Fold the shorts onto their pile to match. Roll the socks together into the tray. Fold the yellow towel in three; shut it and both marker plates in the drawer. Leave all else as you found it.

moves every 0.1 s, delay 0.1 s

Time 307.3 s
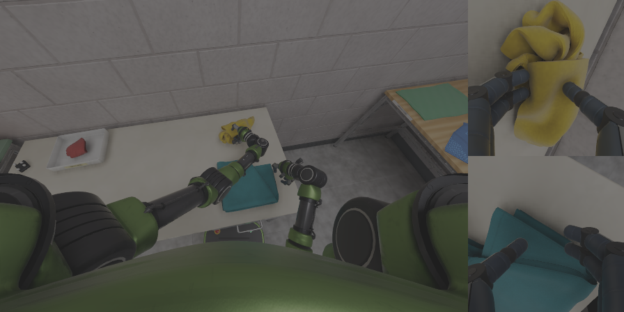C561 R558686323498599516567513427042t500470645i512529647m488529647e547649220 L501695394457571556457429556036t500527646i512474647m488474646e482633292 E500562

Lt500495500i500505500m500504500
L501500497t500495500i500505500m500504500
L501501497t500495500i500505500m500504500
L501501496t500495500i500505500m500504500
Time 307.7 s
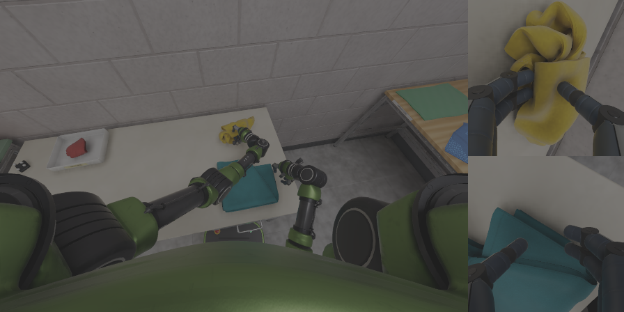C561 R558686323498599516567513427042t500470645i512529647m488529647e547649220 L502695393457571556457429556025t500521646i512480647m488478646e483632292 E500562

Lt500495500i500505500m500504500
L501500497t500495500i500505500m500504500
L501501497t500495500i500506500m500504500
L501501497t500495500i500506500m500504500
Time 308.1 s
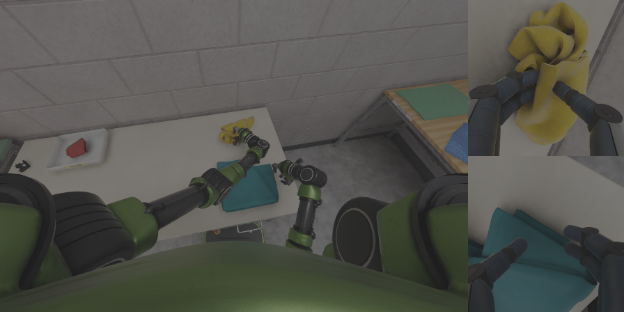C561 R558686323498599516567513427042t500470645i512529647m488529647e547649220 L502696392457571556457429556014t500515646i512485647m488483646e483632291 E500562

L501501497t500495500i500506500m500504500
L501500497t500494500i500506500m500504501
L501501496t500494499i500506499m500504500
Lt500494499i500507499m500505500
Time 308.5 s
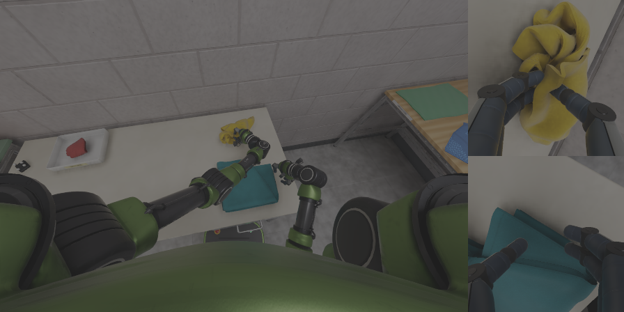C561 R558686323498599516567513427042t500470645i512529647m488529647e547649220 L503696392457571556457429556005t500510646i512490648m488487647e483632291 E500562

Lt500498499i500508499m500506499
Li500503499m500506500
Lm500506499
Lm500506499
Lm500507499
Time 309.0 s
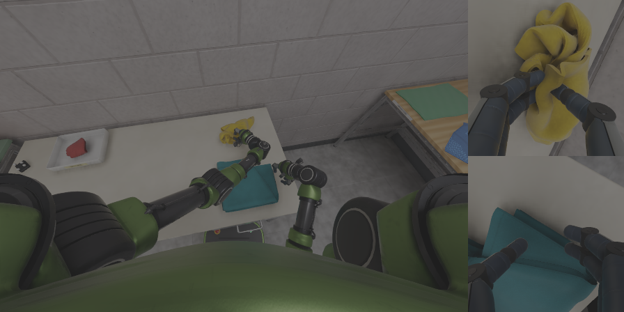C561 R558686323498599516567513427042t500470645i512529647m488529647e547649220 L503697391457571556457429556004t500512647i512490648m488492648e484632291 E500562

Lt500497499
Lm500508499
Lt500491496i500508497m500507497
Lt500478489i500517492m500516491
Lt500468480i500526486m500525485
Lt500466478i500528484m500527484
hold
R499499499
R499496499e500497501 L499496499e501496501
R499491499e500492501 L499491499e501490501
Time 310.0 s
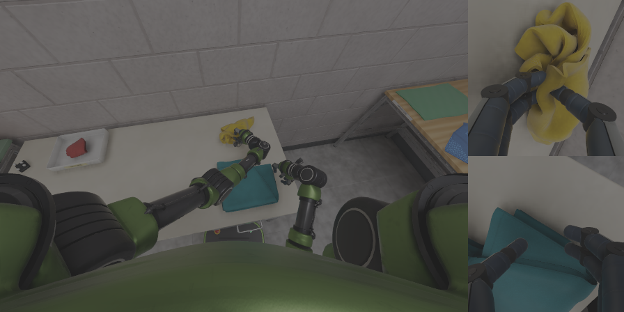C561 R558686323498599516567513427042t500470645i512529647m488529647e547649220 L503697391457571556457429556000t500511645i512493647m488494647e483632291 E500562

R499484499e500485501 L499484498e501483501
R499478499e500479501 L499477498e501477501
R499472499e500475501 L499471498e500475500
R499467499e501474502 L499466499e498475498
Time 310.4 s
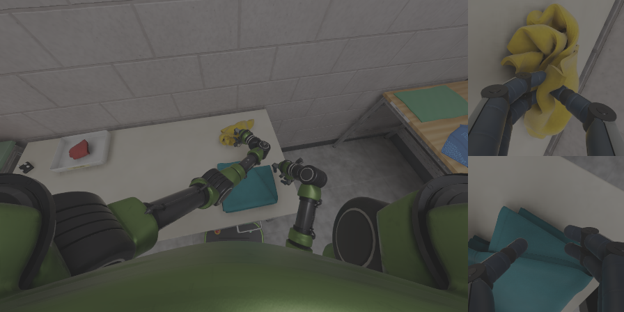C561 R558686323497599516567513427042t500470645i512529647m488529647e547649220 L503696391457571556457429556000t500511645i512493647m488494647e483633291 E500562

R499467499e501474502 L499467499e498475498
R499470499e500474501 L499471499e500474500
R499473499e500475501 L499473499e501473501
R499474499e500475501 L499474499e501473501
